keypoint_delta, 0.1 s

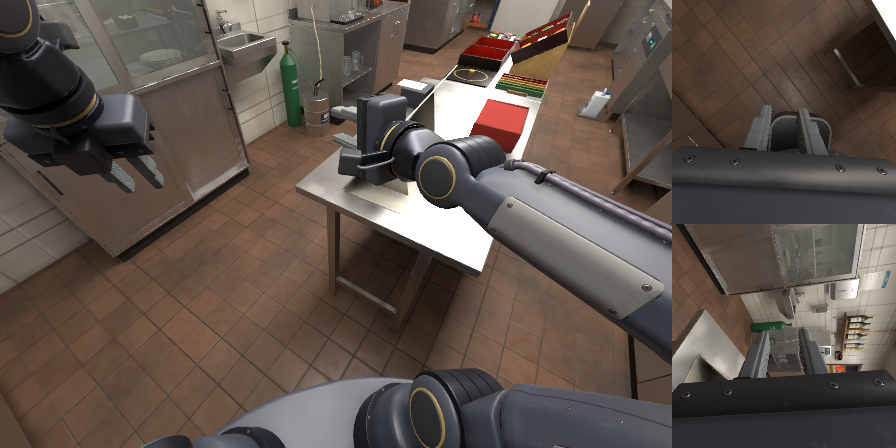R 8 217 412, -55 20 81, -5 -98 20, 32. L -273 239 297, -7 95 30, 97 0 23, 28. Base. Camera 548, 0 74 67, 100 0 0

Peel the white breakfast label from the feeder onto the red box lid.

R501500500499500499500500499 L501500500500500499500499499 B525540470
